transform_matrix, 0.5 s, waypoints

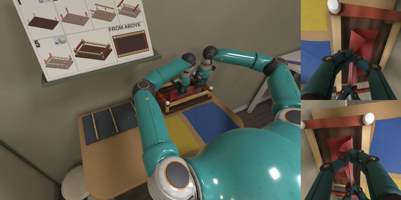R 572 -213 118, 15 0 -99, -99 -5 -15, 0, tips 0 -7 146, 12 4 148, -12 4 148. L 564 -81 114, 16 -1 -99, 99 5 16, 0, tips 0 6 146, 12 -4 148, -12 -4 147. Base. Camera -29 322 719, 68 -24 -69, -36 -93 -3
right matrix: 0.053 -0.987 0.152 0.572 -0.999 -0.054 -0.002 -0.213 0.010 -0.151 -0.988 0.118; gripper: 0.000; thumb: 0.000 -0.007 0.146; index: 0.012 0.004 0.148; middle: -0.012 0.004 0.148
left matrix: -0.053 0.986 0.159 0.564 0.998 0.054 -0.006 -0.081 -0.014 0.159 -0.987 0.114; gripper: 0.000; thumb: 0.000 0.006 0.146; index: 0.012 -0.004 0.148; middle: -0.012 -0.004 0.147
base: 0.000 0.000 0.000

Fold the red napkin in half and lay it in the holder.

right matrix: 0.056 -0.998 -0.041 0.563 -0.998 -0.055 -0.013 -0.213 0.011 0.042 -0.999 0.109; thumb: 0.000 0.008 0.139; index: 0.012 -0.009 0.141; middle: -0.012 -0.009 0.141
left matrix: -0.055 0.998 -0.030 0.555 0.998 0.054 -0.015 -0.081 -0.013 -0.031 -0.999 0.104; thumb: 0.000 -0.009 0.139; index: 0.012 0.009 0.141; middle: -0.012 0.008 0.142
